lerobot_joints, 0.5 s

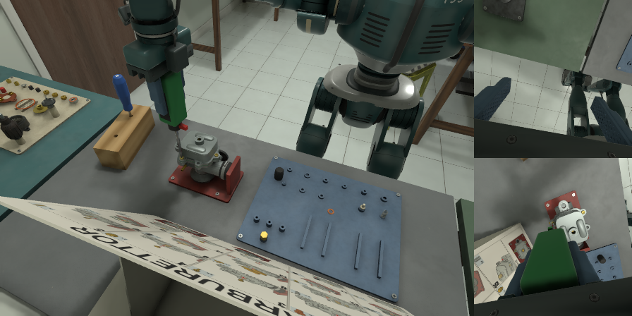R joints 109 58 -93 79 -83 104 -59, 499 -393 251, 0 0 -100, -99 16 -1, 42. L joints 140 77 -108 114 -66 114 -140, 331 366 308, 0 0 -100, 0 -100 0, 110. Torso joints 356. Base. Camera 861 -113 563, -63 -25 -73, -37 93 0
{"right_j1.pos": 108.5, "right_j2.pos": 58.1, "right_j3.pos": -92.8, "right_j4.pos": 79.3, "right_j5.pos": -83.0, "right_j6.pos": 104.3, "right_j7.pos": -59.0, "right_grip.pos": 38, "left_j1.pos": 140.2, "left_j2.pos": 77.1, "left_j3.pos": -108.1, "left_j4.pos": 113.9, "left_j5.pos": -66.5, "left_j6.pos": 113.5, "left_j7.pos": -139.9, "left_grip.pos": 100, "t1.pos": 355.8, "forward.pos": 0.0, "left.pos": 0.0, "turn_left.pos": 0.0}

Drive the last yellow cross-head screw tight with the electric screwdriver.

{"right_j1.pos": 108.5, "right_j2.pos": 58.0, "right_j3.pos": -92.7, "right_j4.pos": 79.1, "right_j5.pos": -83.0, "right_j6.pos": 104.5, "right_j7.pos": -47.8, "right_grip.pos": 29, "left_j1.pos": 140.2, "left_j2.pos": 77.1, "left_j3.pos": -108.1, "left_j4.pos": 113.9, "left_j5.pos": -66.5, "left_j6.pos": 113.5, "left_j7.pos": -139.9, "left_grip.pos": 100, "t1.pos": 355.9, "forward.pos": 0.0, "left.pos": 0.0, "turn_left.pos": 0.0}
